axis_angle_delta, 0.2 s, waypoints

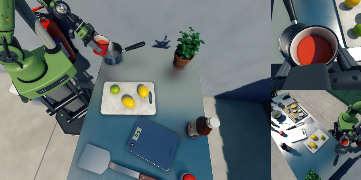R 127 365 137, 58 36 -73, 73 -64 25, 83. Camera 644 154 659, -31 31 -90, 66 75 3

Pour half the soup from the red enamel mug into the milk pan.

position: 0.0 -0.2 0.2; rotation: -1.00 0.04 0.00 5.2; gripper: 7.2
